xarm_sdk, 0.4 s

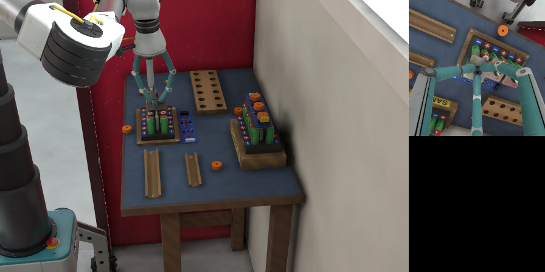R 433 -81 112, 4 4 -100, 12 99 5, 11, tips 0 -10 199, 10 7 199, -11 7 200. Camera 410 -1320 804, 10 83 -55, 99 -12 -1
arm.set_servo_cartesian([433.0, -81.4, 112.1, 177.4, 2.1, 172.9])
arm.set_gripper_position(52)
arm.move_thumb(0.0, -9.7, 199.3)
arm.move_index(10.2, 6.5, 199.2)
arm.move_middle(-11.4, 7.0, 199.8)

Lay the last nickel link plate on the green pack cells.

arm.set_servo_cartesian([432.6, -81.1, 89.8, 177.4, 2.0, 172.9])
arm.set_gripper_position(0)
arm.move_thumb(0.0, -2.8, 197.1)
arm.move_index(1.9, 2.0, 196.2)
arm.move_middle(-0.4, 1.0, 195.8)
